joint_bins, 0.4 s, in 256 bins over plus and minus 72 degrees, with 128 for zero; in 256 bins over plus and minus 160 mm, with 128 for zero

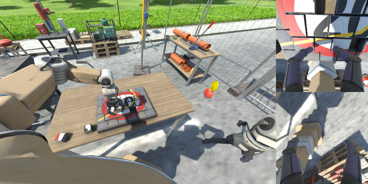R joints 106 46 -118 126 -71 0 -95, 308 -297 1006, 0 0 -100, -14 -99 0, 126, tips 0 -74 146, 0 74 147. L joints 81 39 -109 95 -66 -10 -84, 371 295 890, 0 0 -100, 66 -75 0, 56, tips 0 39 146, 0 -33 147. Torso joints 617. Base. Camera 92 27 1486, 64 24 -73, 35 -94 0

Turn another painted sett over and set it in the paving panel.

128 128 128 128 128 128 128 255 128 128 128 128 128 128 127 145 138 148 117 124 191 170 128 134 128 128 120 128 128 128 128 128
